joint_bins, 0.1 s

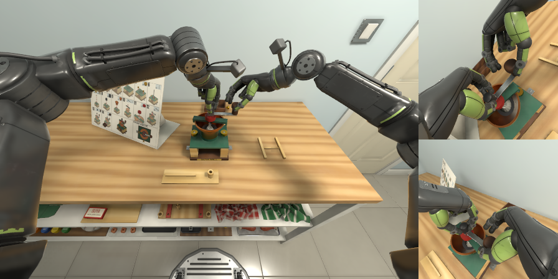R joints 90 46 -75 92 105 -54 37, 540 -83 226, -22 61 -76, 94 34 0, 37, tips 15 21 124, 24 73 125, 6 73 126, -10 41 66, -22 39 59. L joints 108 21 -90 93 77 -74 56, 530 -8 212, -1 1 -100, -94 33 1, 14, tips 17 -34 123, 23 -62 124, 6 -64 125, -10 -40 63, -21 -39 57. Torso joints 408. Base. Head 0 46. Camera 105 -2 498, 70 0 -72, 0 -100 0

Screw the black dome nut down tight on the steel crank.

128 128 128 128 128 128 128 96 128 128 128 128 128 128 128 128 128 128 128 128 128 128 128 124 131 132 120 148 137 80 1 128 128 129 128 128 128 128 127 129 128 128 128 128 128 128 128 128 128 128 128 128
